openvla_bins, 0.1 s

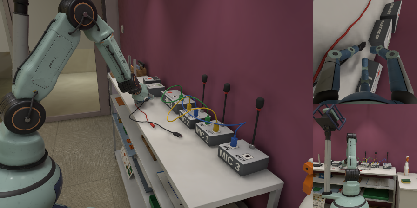R -58 -39 1218, 26 21 94, 69 -72 -3, 30, tips 0 -26 148, 19 11 147, -19 11 147. Base. Camera 424, 0 -94 -35

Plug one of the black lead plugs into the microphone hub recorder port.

126 127 120 128 128 128 53 128 130 128 128 128 128 128 128 128 128 128 128
